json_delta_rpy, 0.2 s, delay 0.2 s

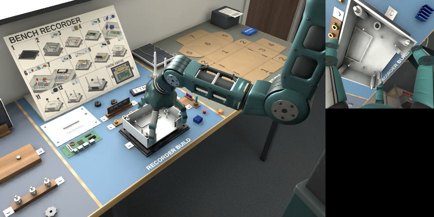R 371 171 856, 0 0 -100, -96 -28 0, 148, tips 0 -101 144, 66 38 152, -66 38 153. Base. Camera -226 462 1486, 68 -34 -65, -44 -90 1

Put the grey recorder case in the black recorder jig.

{"arm": {"position": {"x": 1.7, "y": -0.8, "z": -2.3}, "rotation": {"roll": -0.7, "pitch": -1.1, "yaw": 0.0}, "grip": 0.93}}
